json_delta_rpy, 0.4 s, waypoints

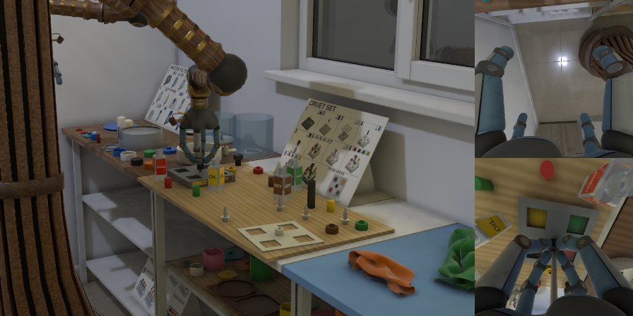R 503 41 86, 0 0 -100, 58 82 0, 20, tips 0 -20 179, 19 0 178, 0 20 178, -20 0 178. L 111 655 309, 0 0 -100, 66 -75 0, 195, tips 0 110 179, 110 0 179, 0 -110 179, -110 0 179. Base. Camera -548 -2062 698, 48 84 -25, 87 -49 0

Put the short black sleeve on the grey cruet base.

{"right": {"position": {"x": -0.5, "y": -0.1, "z": 0.0}, "rotation": {"roll": -0.1, "pitch": 0.4, "yaw": 0.6}, "grip": 0.13, "thumb": {"thumb_x": 0.0, "thumb_y": -3.0, "thumb_z": -0.1}, "index": {"index_x": 3.5, "index_y": 0.0, "index_z": 0.3}, "middle": {"middle_x": 0.1, "middle_y": 3.1, "middle_z": 0.3}, "ring": {"ring_x": -3.1, "ring_y": 0.0, "ring_z": 0.3}}, "left": {"rotation": {"roll": 0.0, "pitch": 0.0, "yaw": -0.7}}, "base": {"forward": 0.1, "left": 0.2, "turn_left": 0.0}}
